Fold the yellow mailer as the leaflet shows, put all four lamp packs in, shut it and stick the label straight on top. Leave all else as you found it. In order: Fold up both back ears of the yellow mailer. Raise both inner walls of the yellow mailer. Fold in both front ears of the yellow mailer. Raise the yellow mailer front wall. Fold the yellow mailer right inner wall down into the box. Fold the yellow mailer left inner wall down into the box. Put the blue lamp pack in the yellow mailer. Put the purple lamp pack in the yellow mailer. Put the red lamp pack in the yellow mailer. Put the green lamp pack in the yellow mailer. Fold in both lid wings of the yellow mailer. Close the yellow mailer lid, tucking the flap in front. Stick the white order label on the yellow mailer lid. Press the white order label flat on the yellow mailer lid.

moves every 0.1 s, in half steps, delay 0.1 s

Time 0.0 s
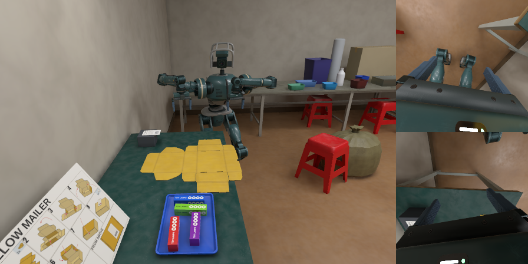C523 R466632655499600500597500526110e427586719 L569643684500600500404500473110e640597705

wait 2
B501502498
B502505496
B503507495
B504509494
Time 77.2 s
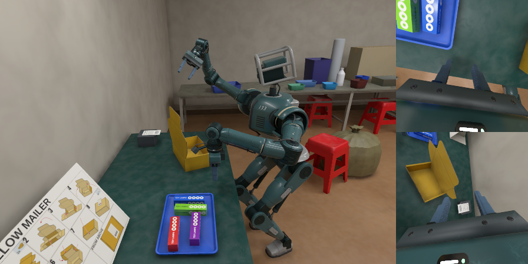C523 R478557582451570448419441497058e522575656 L514650468500600500502500600046e584611449

R512498518446548459500
R513498515448546458500
R510500515453542462500
R509498513460536469500e514512532
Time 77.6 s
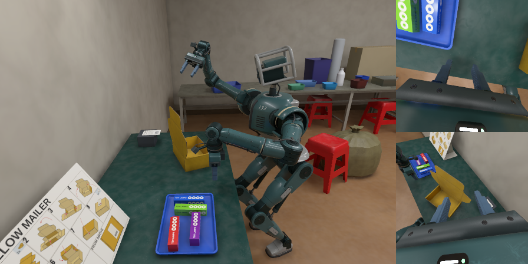C523 R481556586450561438415481549058e523581666 L514650468500600500502500600046e584611449

R507498510470526477500
R504498507481516486500
R502500503491508494500
hold
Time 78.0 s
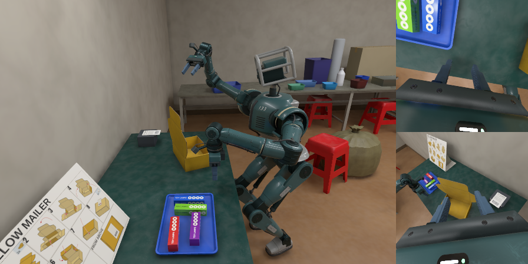C523 R482556588449557436422500562058e525582669 L514650468500600500502500600046e584611449

hold
hold
B507504499
B520511497
B534519496
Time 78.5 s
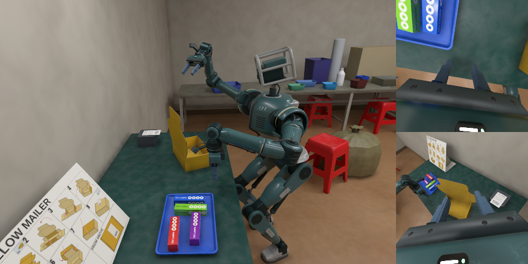C523 R482556588448557436422500563058e524582669 L514649468500600500502500600046e583611448

B544524495
R498502497 B548526494
B545525494
B537521495
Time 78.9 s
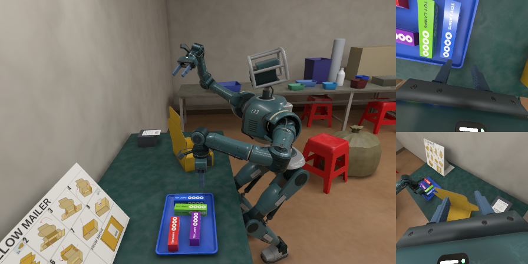C523 R467556576447557437423499564058e511582656 L497650455500600500503500600046e567611435

B526515496
B512507498
hold
hold
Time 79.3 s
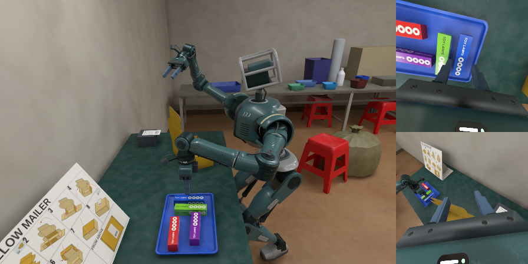C523 R456556567447557438424500565058e502582648 L485650446500600500504500600046e555611425

L496530498 B501500500
L491564494
L494568494
L499548498
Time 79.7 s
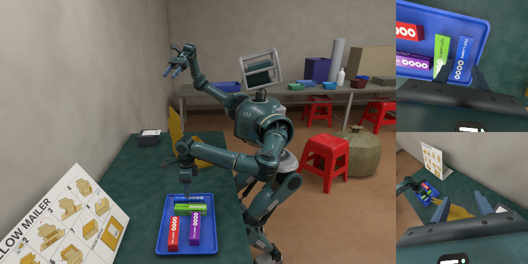C523 R457556567447557437424500565058e502582648 L484659446500600500505500600046e555615425

L500532500
L499524498498500501497
L498514497
L499504496500500500497
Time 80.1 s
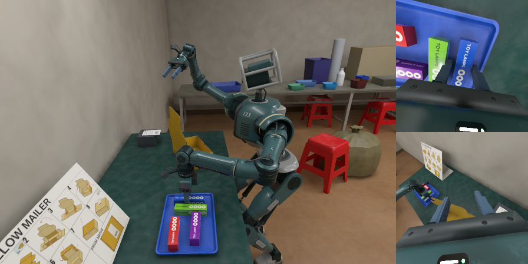C523 R457556568447557437424499565058e502582648 L484665446500600500505500600043e556617425

hold
L502500499500500500497
hold
L500500500500500500497
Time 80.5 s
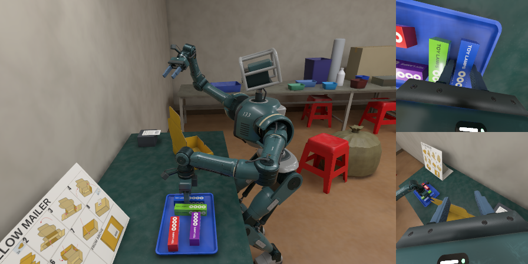C523 R457556568447557437424499565058e502582648 L484665445500600500505501600037e556617425

hold
L500500500500500500497
hold
L500500500500500500497
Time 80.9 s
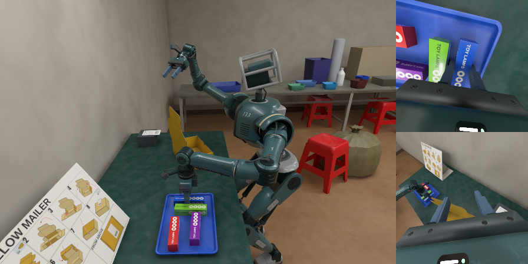C523 R457556568447557437424499565058e502582648 L484665445500600500505500600033e556617425

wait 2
L502454506500500500497
L506412515500498500500
L516410538500496500500
L527434561500494500500
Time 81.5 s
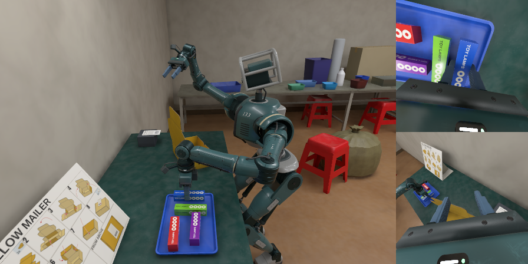C523 R457556568447557437424499565058e502582648 L485656447500600500504500600032e555614425

L538456585500492500500
L546472600500492500500
L550480606502490499500e482486510
L549482612502490499500e475486512
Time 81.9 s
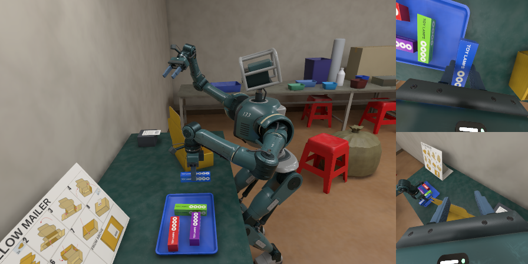C523 R457556568447557437424499565058e502582648 L494645467499600499498501600032e553610427

R500500500 L544484615502490499500e461468524
L537488615502488499500e452460532
L525490619502488499500
L510492619502490499500
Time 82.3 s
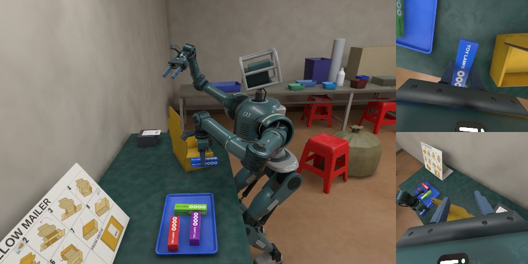C523 R457556568447557437424499565058e502582648 L502642489499600499490501600032e546604431

L498494622502488499500
L491496622500488500500
L486498625500488500500e425478596
L483498625502488499500e436476601
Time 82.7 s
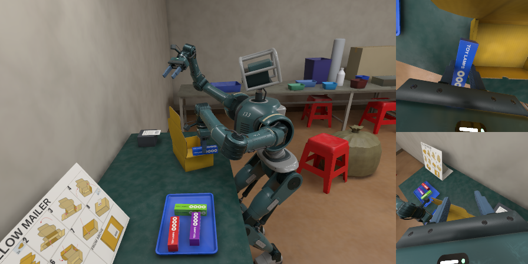C523 R457556568447557438424499565058e502582648 L502640515500600499482501598032e528600447

L478498621503488501500
L469498615501490502500
L453500606501490502500
L440502594501490502500
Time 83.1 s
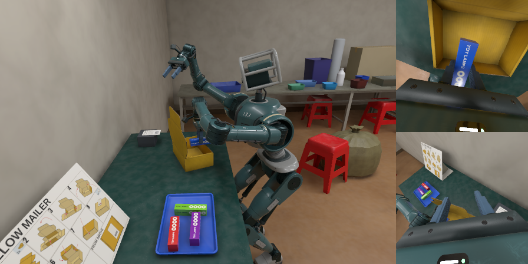C523 R457556568447557437424499565058e502582648 L497640541500600499473501596032e516596470

L432504575501490502500
L434504552501492502500
L448502530501494502500
L464502515
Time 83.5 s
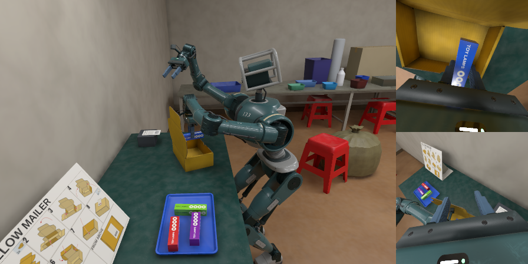C523 R457556568447557437424499565058e502582648 L484641558500600499466501594032e511596490

L479500505
L489500502
L496500501
hold
